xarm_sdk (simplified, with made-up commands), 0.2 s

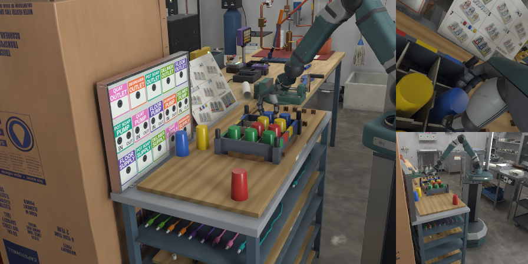R 40 -553 112, 0 0 -100, -7 -100 0, 52, tips 15 13 124, 24 79 125, 7 80 125. Base. Camera 1341 450 689, -62 -69 -37, -73 68 -5
arm.set_servo_cartesian([40.2, -553.5, 112.1, -179.8, -0.1, -3.8])
arm.set_gripper_position(459)
arm.move_thumb(14.9, 13.0, 124.5)
arm.move_index(24.3, 79.4, 125.4)
arm.move_middle(6.5, 80.3, 125.4)
base.move(0.0, 0.0, 0.0)

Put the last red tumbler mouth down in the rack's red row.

arm.set_servo_cartesian([41.0, -552.8, 120.0, -179.8, -0.1, -3.8])
arm.move_thumb(15.0, 13.4, 124.5)
arm.move_middle(6.5, 79.9, 125.4)
base.move(0.1, 0.0, 0.0)
